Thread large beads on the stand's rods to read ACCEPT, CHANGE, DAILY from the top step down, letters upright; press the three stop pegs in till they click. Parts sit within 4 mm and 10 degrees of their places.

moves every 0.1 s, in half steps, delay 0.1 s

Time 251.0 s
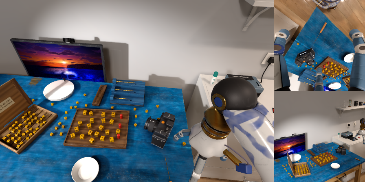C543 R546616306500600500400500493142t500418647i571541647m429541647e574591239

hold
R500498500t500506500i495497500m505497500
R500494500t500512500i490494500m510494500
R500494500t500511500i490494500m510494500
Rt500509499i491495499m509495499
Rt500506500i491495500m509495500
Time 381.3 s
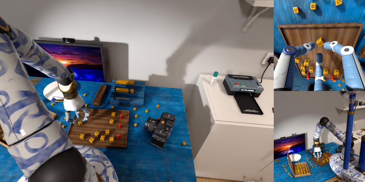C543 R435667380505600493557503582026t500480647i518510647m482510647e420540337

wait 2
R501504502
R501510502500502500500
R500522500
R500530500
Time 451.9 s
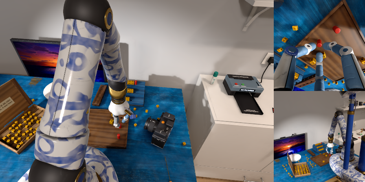C543 R485667376500600500403500475021t500482647i516509647m484509647e476532341

R500522500
R500512500
R500506500
hold
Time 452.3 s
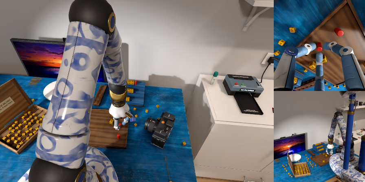C543 R485671376500600500403500475021t500482647i516509647m484509647e477535344

hold
hold
Rt500503500i497499500m503498500
Rt500505500i495498500m505497500
Rt500505500i495498500
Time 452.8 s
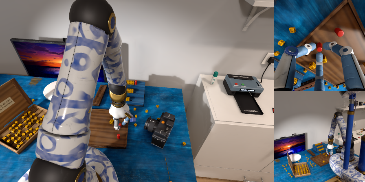C543 R485672376500600500403500475020t500482647i516509647m484509647e477535344

Rt500505500i495497500m505497500
Rt500506500i495497500m505497500
Rt500503499i496497498m504498498
Rt500506496i491494494m509495494
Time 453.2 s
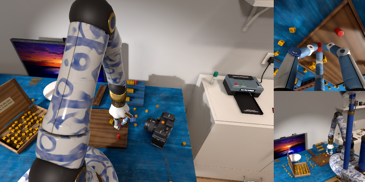C543 R485671376500600500403500475011t500487648i512507648m488507648e477535344

Rt500510493i486492490m514492490
Rt500511494m514492491
Ri487493492
R500498500
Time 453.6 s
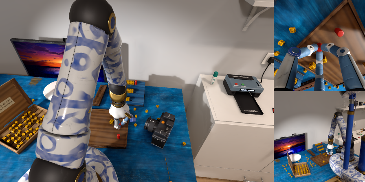C543 R485672376500600500403500475009t500488646i511506646m489506646e477535344

R500492500
R500480500
R503456503
R505434512
